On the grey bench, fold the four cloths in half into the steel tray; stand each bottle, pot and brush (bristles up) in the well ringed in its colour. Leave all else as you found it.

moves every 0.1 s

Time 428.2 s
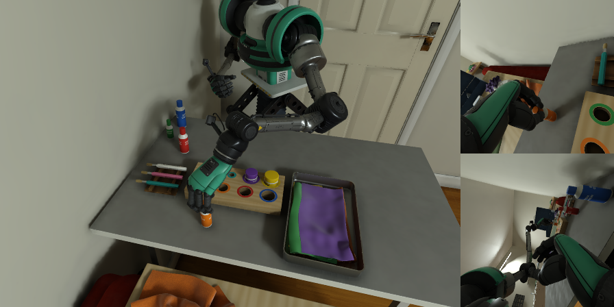C538 R496617520569452446446514417018t515530625i521563625m504563625r487563621l472566610e503630645 L479637377500600500580500560007t515465624i521445625m503440625r487448622l472446609e567607437

L500493500
L500489501
L500487501
L501484501
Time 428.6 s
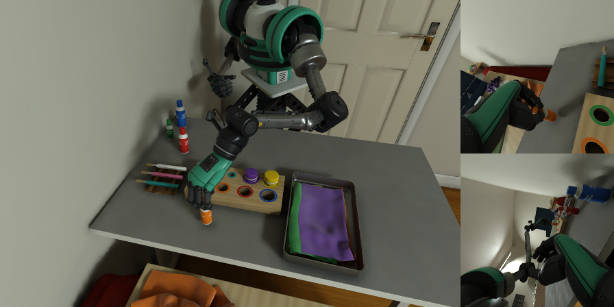C538 R496617520569452446446514417018t515530625i521563625m504563625r487563621l472566610e503630645 L479633377500600500580500560007t515465624i521445625m503440625r487448622l472446609e567606436

L502481503
L504481508
L506483513499500500500
L508486519
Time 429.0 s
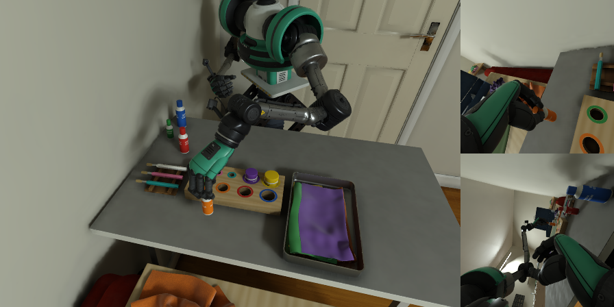C538 R496617520569452446446514417018t515530625i521563625m504563625r487563621l472566610e503630645 L480626380500600499580501560007t515465624i521445625m503440625r487448622l472446609e569604436

L510488522499500501500
L510492525t500489497m501506497
L510495525t500488496i499507498m501507497
L510498526t501486495i499508497
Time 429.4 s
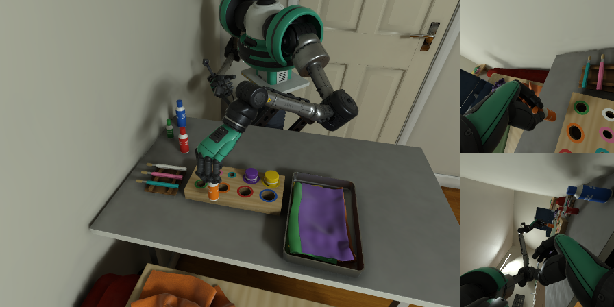C538 R496617520569452446446514417018t515530625i521563625m504563625r487563621l472566610e503630645 L484623388499600498580502560007t515465624i521445625m504440625r487448622l472446609e576606439

L510500526
L509501523t501485495i499509497m501508497r500502500l500501500
L508501520
L506504515
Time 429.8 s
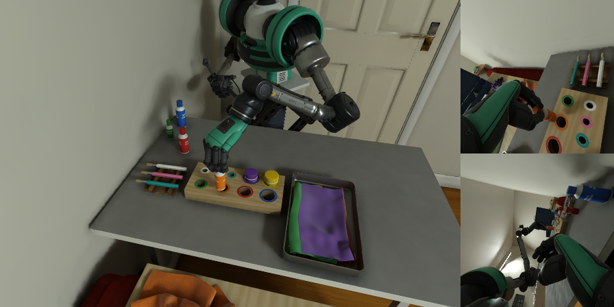C538 R496617520569452446446514417018t515530625i521563625m504563625r487563621l472566610e503630645 L488623399499600498580502560007t515465624i521446626m504440626r487449622l472447609e580611443

L505507511t501490497i500505498
L504508506
L502506504m500507497
L501503502
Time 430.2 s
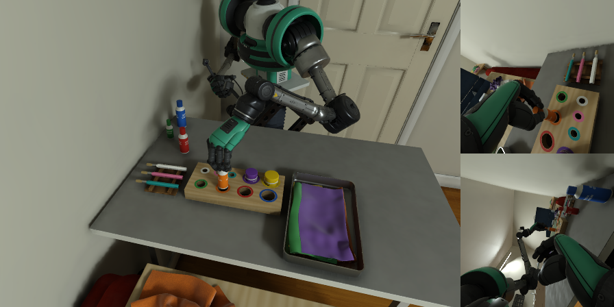C538 R496617520569452446446514417018t515530625i521563625m504563625r487563621l472566610e503630645 L490625402499600498580502560007t515465624i522446625m504440626r487449622l472447609e581613446

L500501501
hold
hold
hold
L500500501499500500500
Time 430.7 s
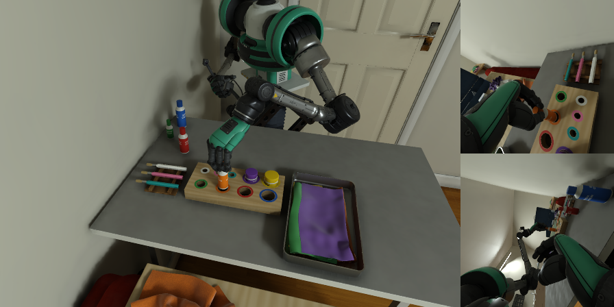C538 R496617520569452446446514417018t515530625i521563625m504563625r487563621l472566610e503630645 L490626402499600498580502560007t515465624i522446625m504440626r487449622l472447609e581613446

L500501501
L500502501499500501500
L500502501
L500503500
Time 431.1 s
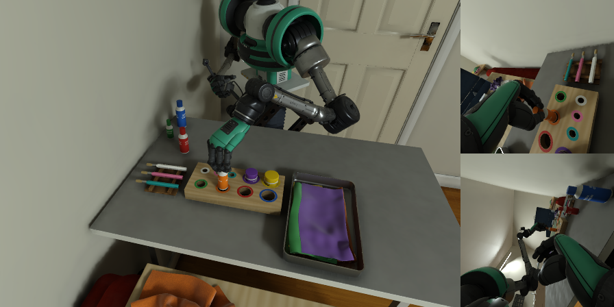C538 R496617520569452446446514417018t515530625i521563625m504563625r487563621l472566610e503630645 L490627403498600497580503560007t515465624i522446625m504440626r487449622l472447609e582614447

L500504500e502498500
L500505500
L500505500
L500506500
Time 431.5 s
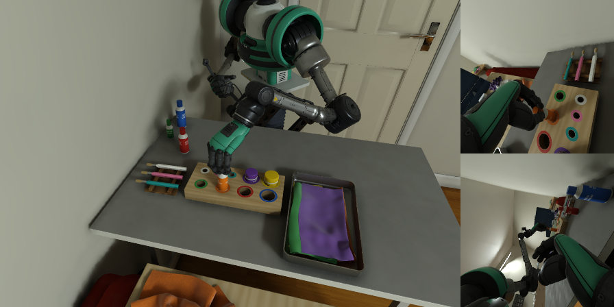C538 R496617520569452446446514417018t515530625i521563625m504563625r487563621l472566610e503630645 L490629403498600497580503560007t515465624i522446625m504440626r487449622l472447609e583614447

L500506500
L500505501
L500505501
L500505500
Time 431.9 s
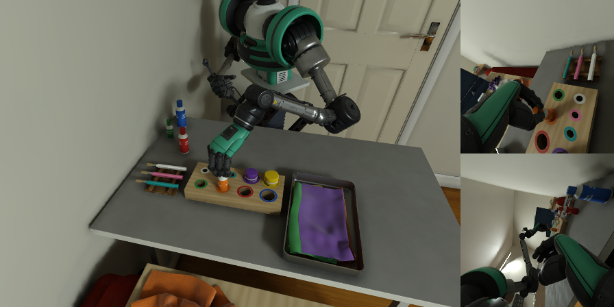C538 R496617520569452446446514417018t515530625i521563625m504563625r487563621l472566610e503630645 L490631403498600497580503560007t515465624i522446625m504440626r487449622l472447609e583615448

L500505500m501508496
L500505500
L500505500
L500505500
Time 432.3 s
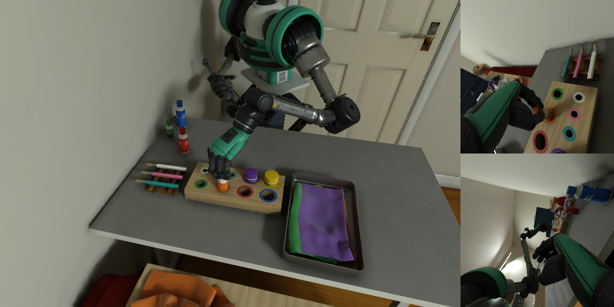C538 R496617520569452446446514417018t515530625i521563625m504563625r487563621l472566610e503630645 L490634403498600497580503560007t515465624i522446625m504440625r487449622l472447609e583616449

L500505500
hold
L500499500t500488496
Lt500487496i499505498
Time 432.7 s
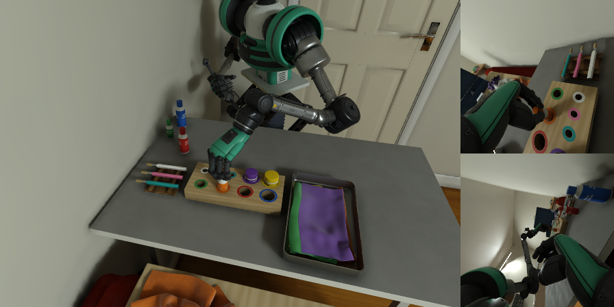C538 R496617520569452446446514417018t515530625i521563625m504563625r487563621l472566610e503630645 L490634403498600497580503560007t515465624i522446625m504440625r487449622l472447609e583616449

hold
L500500500
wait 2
Lt501490497i499504499m500507497
Lt500496499i500502500m500503499
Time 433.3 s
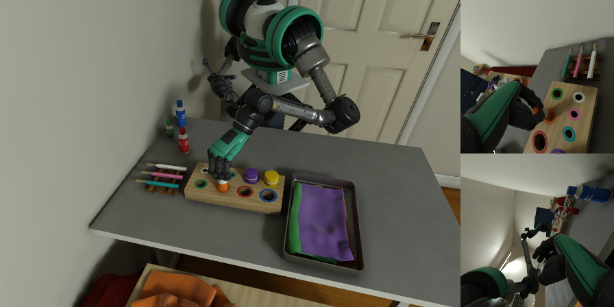C538 R496617520569452446446514417018t515530625i521563625m504563625r487563621l472566610e503630645 L490634403498600497580503560007t515465624i521446626m504440625r487449622l472447609e583616449

Lt500501500i500499500m500499500
Lt500501500r500498500l500498500
Lt500502500i500498500m500498500r500497500l500497500
Lt500502500i500497500m500498500r500497500l500497500
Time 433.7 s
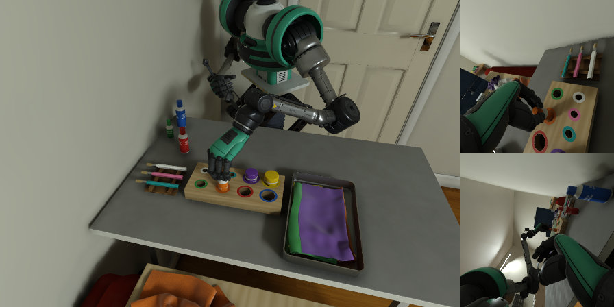C538 R496617520569452446446514417018t515530625i521563625m504563625r487563621l472566610e503630645 L490634403498600497580503560012t515468624i521444626m504438625r487447622l472445609e583616449

Lt500505500i500493500m500495500r500494500l500494500
Lt500509500i500486500m500490500r500486500l499486500
Li500488500m500493500r501488500l500485500
Lr500491500
